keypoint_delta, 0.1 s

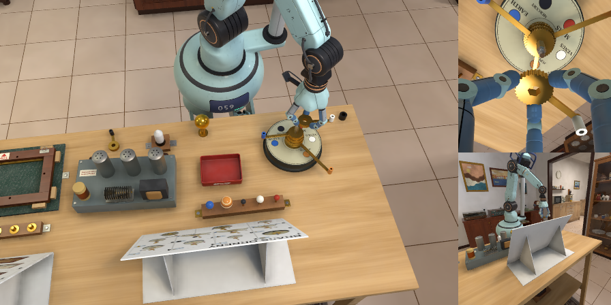R 221 937 689, 0 100 0, 96 0 27, 35, tips 0 -26 146, 22 13 146, -23 13 146. Base. Camera 1128, 0 85 52, 100 0 0

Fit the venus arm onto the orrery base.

R490509521515499501485499499t500515494i481489491m520488490
